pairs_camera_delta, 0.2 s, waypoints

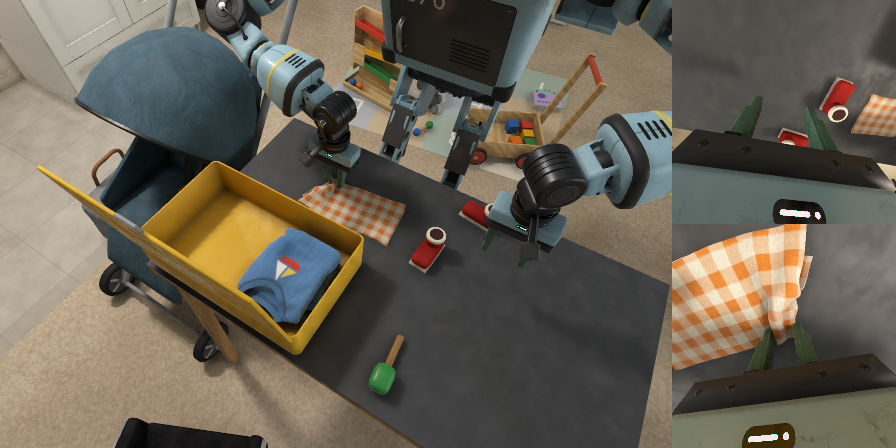R -4 -110 1037, -1 57 82, -85 -43 29, 27. L 311 51 772, 0 57 82, -85 -43 30, 58. Base. Camera 806, 0 -57 -82

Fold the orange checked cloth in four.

R: position x=+2 y=+3 z=+2 rotation rx=+0.1 ry=+0.3 rz=-0.2 grip=-4 | L: position x=+0 y=+0 z=+0 | base forward=+0 left=+0 turn_left=+0.0
